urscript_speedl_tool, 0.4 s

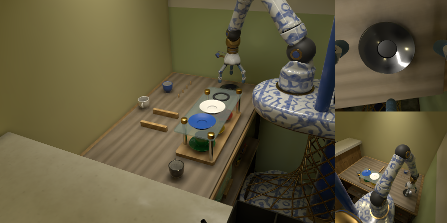R 299 744 1495, 0 100 -1, 94 0 35, 125, tips 0 -70 147, 61 35 147, -61 35 146. Base. Camera 839, -4 53 85, 100 7 0

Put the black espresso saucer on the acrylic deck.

speedl(in_tool([-0.004, -0.011, 0.026, 0.00, 0.00, 0.00]), a=5)
rq_move(31)
set_thumb([0.000, 0.000, 0.000])
set_index([0.000, 0.000, 0.000])
set_middle([0.000, 0.000, 0.000])
set_base([0.000, 0.000, 0.000])
